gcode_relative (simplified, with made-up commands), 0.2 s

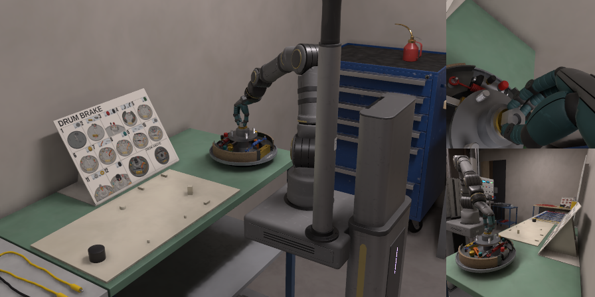R 463 -246 1004, -2 1 -100, 94 -34 -2, 16, tips 13 25 104, 21 52 105, 5 56 104. Base. Camera -596 1320 1689, 55 -74 -38, -81 -58 -3

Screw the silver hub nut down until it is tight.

G91 G1 X0.1 Y0.1 Z-0.5 A0.1 B-0.2 C-16.4 S1.7
